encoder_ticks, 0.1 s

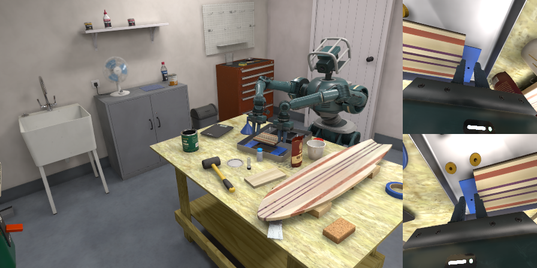R joints 109 18 -116 67 -71 72 -145, 603 -114 81, 17 2 -99, -16 99 -1, 21. L joints 113 11 -122 68 -64 73 -121, 570 74 79, 10 4 -99, -18 98 2, 21. Torso joints 263. Base. Camera 1762 1051 794, -49 -77 -39, -82 57 -8
3290,2250,733,2809,1235,2870,396,21,3337,2169,664,2827,1320,2882,673,21,263,0,0,2048

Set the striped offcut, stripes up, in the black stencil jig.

3330,2327,730,2983,1218,2849,475,22,3382,2204,670,2982,1307,2845,778,23,263,0,0,2048
